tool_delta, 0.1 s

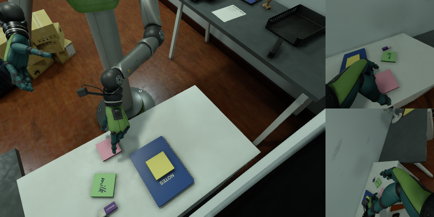R -379 425 419, 84 21 -50, -54 40 -74, 96, tips 15 -12 123, 21 106 124, 4 106 125, -13 107 122, -28 104 102. L -196 662 306, -36 90 -23, -53 1 85, 65, tips 15 7 124, 15 -101 125, 6 -44 74, -10 -40 66, -21 -39 60. Camera 714, 1 83 56, 100 -1 0

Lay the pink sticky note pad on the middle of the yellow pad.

R500500500 L498498507t500500500i499501500m500501499r500500499l501500500
